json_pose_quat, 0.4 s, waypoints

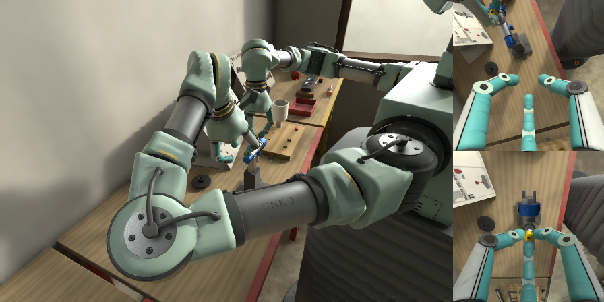R 440 60 221, 0 0 -100, -97 25 0, 16, tips 0 -15 146, 14 8 146, -14 8 146. L 361 235 283, 9 -38 -92, -93 -36 5, 35, tips 0 26 147, 22 -13 147, -22 -12 147. Base. Camera 4 616 644, 59 -57 -57, -72 -69 -6
{"right": {"position": [0.440, 0.060, 0.221], "rotation": [0.001, -0.613, 0.790, -0.002], "gripper": 0.016, "thumb": [0.000, -0.015, 0.146], "index": [0.014, 0.008, 0.146], "middle": [-0.014, 0.008, 0.146]}, "left": {"position": [0.361, 0.235, 0.283], "rotation": [0.133, 0.812, -0.549, 0.149], "gripper": 0.035, "thumb": [0.000, 0.026, 0.147], "index": [0.022, -0.013, 0.147], "middle": [-0.022, -0.012, 0.147]}, "base": [0.000, 0.000, 0.000]}

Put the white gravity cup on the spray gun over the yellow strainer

{"right": {"position": [0.440, 0.060, 0.247], "rotation": [-0.002, -0.614, 0.789, -0.003], "gripper": 0.024, "thumb": [0.000, -0.020, 0.146], "index": [0.017, 0.010, 0.146], "middle": [-0.017, 0.009, 0.146]}, "left": {"position": [0.361, 0.235, 0.284], "rotation": [0.134, 0.812, -0.548, 0.149], "gripper": 0.034}}
